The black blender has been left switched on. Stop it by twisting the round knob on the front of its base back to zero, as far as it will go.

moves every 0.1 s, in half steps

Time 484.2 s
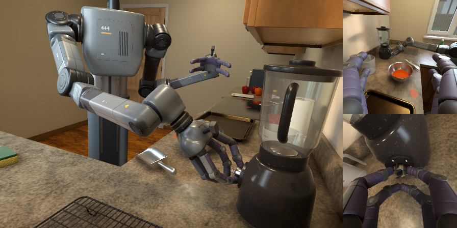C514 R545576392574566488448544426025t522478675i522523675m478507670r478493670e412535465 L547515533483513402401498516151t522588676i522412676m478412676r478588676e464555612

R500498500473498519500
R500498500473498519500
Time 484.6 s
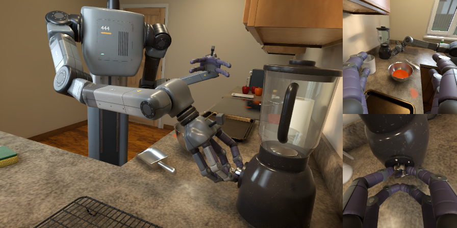C514 R545577391563572473445518419025t522478675i522523675m478507670r478493670e411534463 L547515533483513402401498516151t522588676i522412676m478412676r478588676e464555612

R500498500471498518500e493478475
R500498500471496518500e496474475
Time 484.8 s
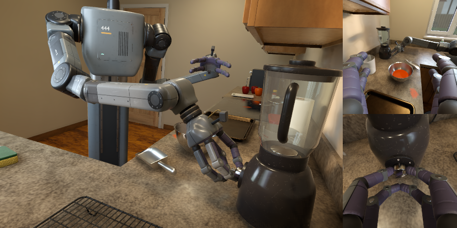C514 R545577391558573465444505417025t522478675i522523675m478507670r478493670e410531460 L547515533483513402401498516151t522588676i522412676m478412676r478588676e464555612

R500498500473496519500e500470477
R500498500473498519500e505466480
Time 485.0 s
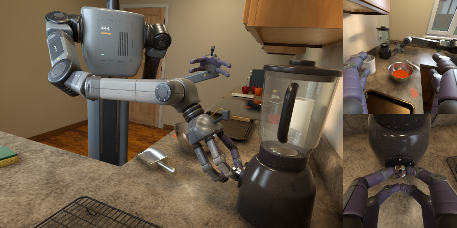C514 R544577390553573458446492416025t522478675i522523675m478507670r478493670e410528458 L547515533484513402401498516151t522588676i522412676m478412676r478588676e464555612

R500498500470498520500e508466482
R500498500470498520500e511466485
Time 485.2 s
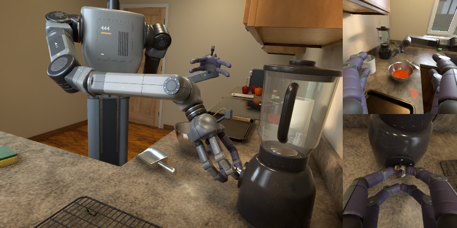C514 R544577390550572452447482417025t522478675i522523675m478507670r478493670e411525456 L547515533484513402401498516151t522588676i522412676m478412676r478588676e464555612

R500498500471498518500e514464487
R500498500473498519500e519462490
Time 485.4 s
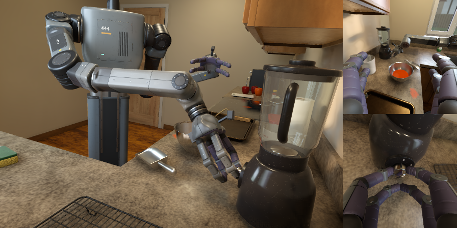C514 R544577390545570444449468420025t522478675i522523675m478507670r478493670e412521454 L547515533484513402401498516151t522588676i522412676m478412676r478588676e464555612

R500498500473498519500e522464494
R502498501471498518500e524464498
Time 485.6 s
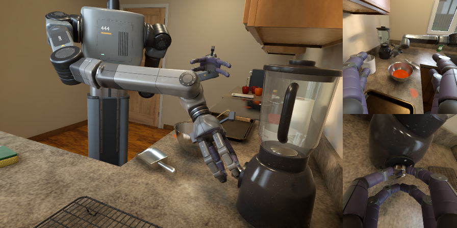C514 R544576389539565435454453425025t522478675i522523675m478507670r478493670e414517453 L547515533484513402401498516151t522588676i522412676m478412676r478588676e464555612

R502498501470498520500e529464503
R502498501472498521500e530468508
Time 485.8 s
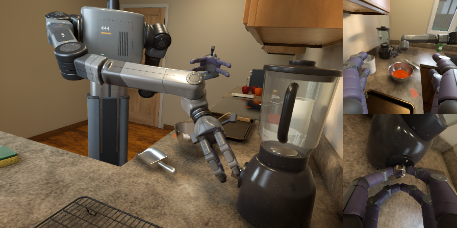C514 R543576389535560428458441431025t522478675i522523675m478507670r478493670e417513453 L547515533484513402401498516151t522588676i522412676m478412676r478588676e464555612

R502498501473498519500e533466510
R502498501475498516500
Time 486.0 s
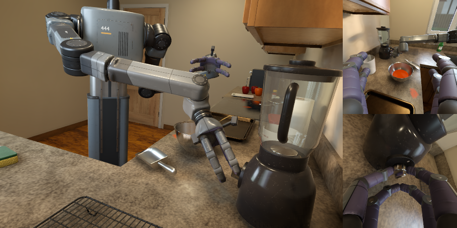C514 R543576389531555422463432437025t522478675i522523676m478507670r478493670e421509454 L547515533484513402401498516151t522588676i522412676m478412676r478588676e464555612

R502496501481498512500 L500500500
R502494501489500507500
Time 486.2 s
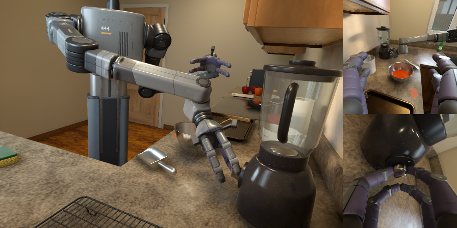C514 R543576388529550419467426442025t522478675i522523676m478507670r478493670e423508455 L547515533484513402401498516151t522588676i522412676m478412676r478588676e464555612

hold
hold
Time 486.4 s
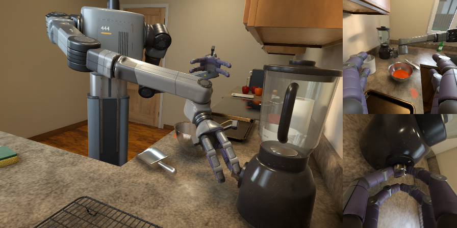C514 R543576388528549418468424443025t522478675i522523676m478507670r478493670e424507456 L547515533484513402401498516151t522588676i522412676m478412676r478588676e464555612

Rt500517493i500473489m500487494r500513494
Rt500505498i500492497m500496498r500504498
Rt500499500i500501500m500501500r500499500
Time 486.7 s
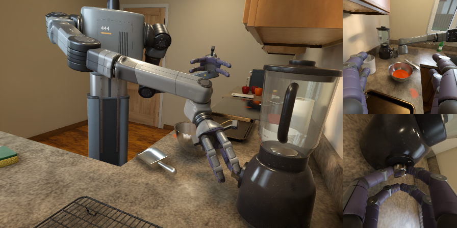C514 R543576388528549418468424443026t523478675i522523676m478507670r478493670e424507456 L547515533484513402401498516151t522588676i522412676m478412676r478588676e464555612

Rt500498500i500502500m500502500r500498500
Rt500498500i500503500m500503500r500497500
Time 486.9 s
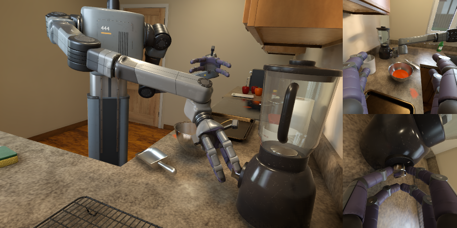C514 R543575389529549418468424444030t522475676i522524676m478509671r478491671e424507456 L547515533484513402401498516151t522588676i522412676m478412676r478588676e464555612

Rt500497500i500504500m500505501r500495501
Rt500495500i500505500m500513503r500487503
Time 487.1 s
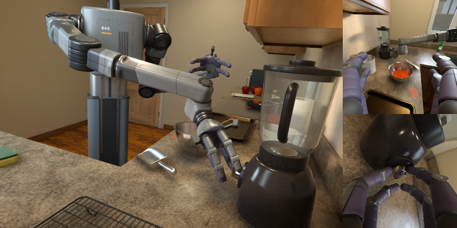C514 R544575389529549418468424444033t522474676i522526676m478511671r478489671e425507456 L547515533484513402401498516151t522588676i522412676m478412676r478588676e464555612

R499502502500500500500i500502500m500515504r500485504
Rt500499500i500501500m500513504r500487504
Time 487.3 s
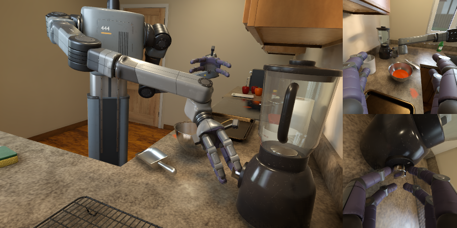C514 R543575389529549418468424444039t522470676i522529676m478520673r478481673e425507456 L547515533484513402401498516151t522588676i522412676m478412676r478588676e464555612

R500500500m500508502r500492502
R497498501t500496500i500505500m500510501r500490501e498492496
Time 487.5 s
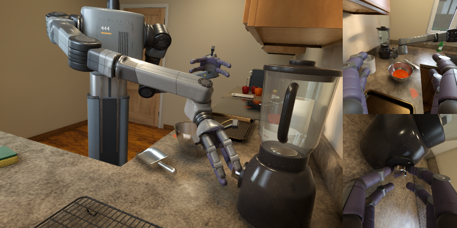C514 R543575389529549418468424444039t522470676i522529676m478525675r478475675e425507456 L547515533483513402401498516151t522588676i522412676m478412676r478588676e464555612

R492494507504500498500t500487500i500513500m500516501r500484501e489486487
R485490514510500494500t500480500i500521500m500522501r500477501e479482476
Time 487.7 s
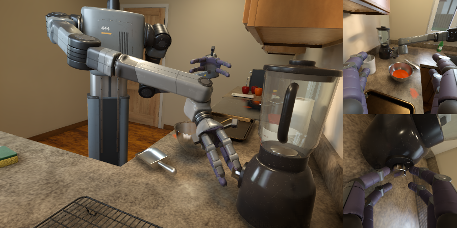C514 R543575389529549418468425443048t522466676i522533676m478533676r478467676e424505455 L547515533483513402401498516151t522588676i522412676m478412676r478588676e464555612

R476486526515502490500t500483500i500518500m500519500r500481500e463472467
R469478530519502488500e456462461
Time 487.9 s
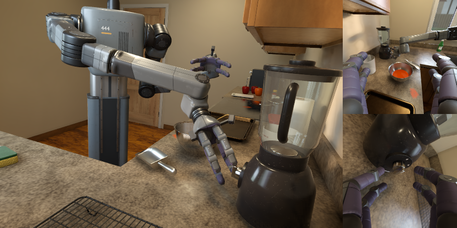C514 R540573392531553421465429439075t522452676i522547676m478546676r478453676e420502451 L547515533483513402401498516151t522588676i522412676m478412676r478588676e464555612

R462468538525502484500e447450456
R457462542531502483500e434446455
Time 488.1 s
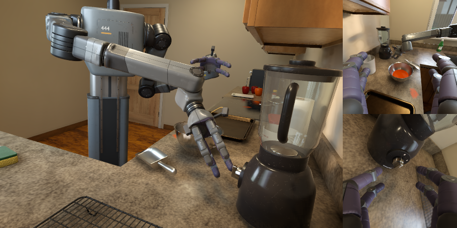C514 R537570397534557425460437434082t522449676i522551676m478551676r478449676e414497446 L547515533483513402401498516151t522588676i522412676m478412676r478588676e464555612

R456456541531502483500e426460460
R455452539531502483500e425472466
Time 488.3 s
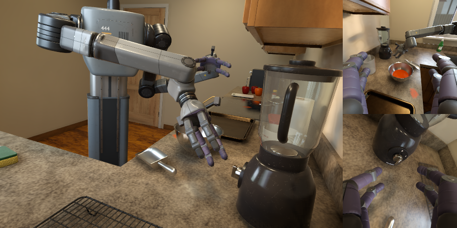C514 R532566402537563432456448427083t522449676i522551676m478552676r478449676e405492442 L547515533483513402401498516151t522588676i522412676m478412676r478588676e464555612

R456450537532502481500
R460450534529502482500
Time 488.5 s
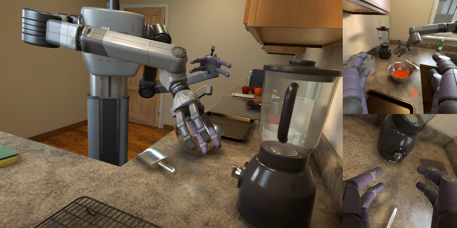C514 R527561406542567439452460422083t522449676i522551676m478552676r478449676e396490438 L547515533483513402401498516151t522588676i522412676m478412676r478588676e464556612

R469458526524502486500
R480472519517502491500
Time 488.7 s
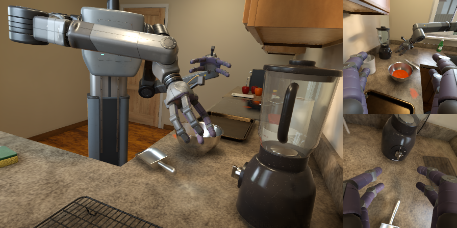C514 R523556410546570445449470419083t522449676i522551676m478552676r478449676e389489437 L546515533483513402401498516151t522588676i522412676m478412676r478588676e464556612

R491486508509502496500
hold
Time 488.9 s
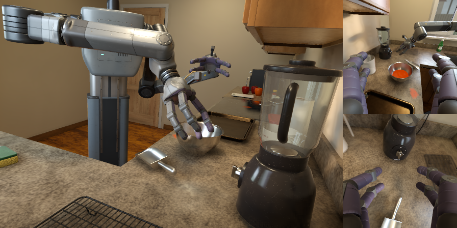C514 R522554411546571447448474419083t522449676i522551676m478552676r478449676e387489436 L546515533483513402401498516151t522588676i522412676m478412676r478588676e464556612

hold
hold
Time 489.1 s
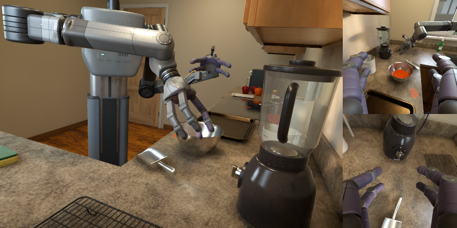C514 R522554411546571448448474419083t522449676i522551676m478552676r478449676e387489436 L547515533483513402401498516151t522588676i522412676m478412676r478588676e464556612

hold
hold
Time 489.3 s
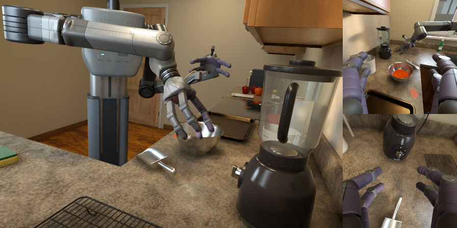C514 R522554411546571448448474419083t522449676i522551676m478552676r478449676e387489436 L547515533483513402401498516151t522588676i522412676m478412676r478588676e464556612

hold
hold
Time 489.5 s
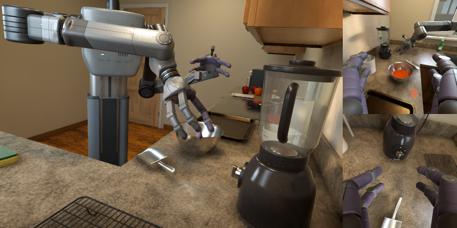C514 R522554411546571448448474419083t522449676i522551676m478552676r478449676e387489436 L547515533483513402401498516151t522588676i522412676m478412676r478588676e464556612

hold
hold
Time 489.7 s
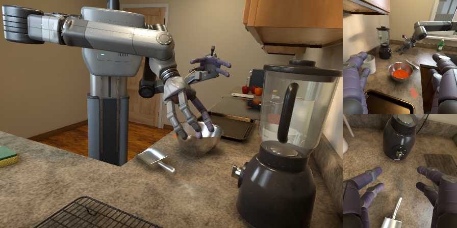C514 R522554411546571448448474419083t522449676i522551676m478552676r478449676e387489436 L547515533483513402401498516151t522588676i522412676m478412676r478588676e464556612

hold
hold
